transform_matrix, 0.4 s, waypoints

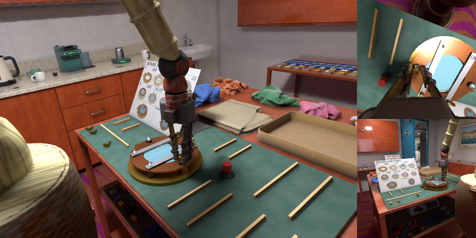R 482 -62 88, 0 0 -100, -37 93 0, 25. Base. Camera 109 -586 487, 53 75 -40, 79 -61 -8
matrix: -0.928 -0.373 -0.001 0.482 -0.373 0.928 0.003 -0.062 0.000 0.003 -1.000 0.088; gripper: 0.025
base: 0.000 0.000 0.000

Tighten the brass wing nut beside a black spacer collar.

matrix: -0.927 -0.375 -0.001 0.465 -0.375 0.927 0.003 -0.068 0.000 0.003 -1.000 0.093
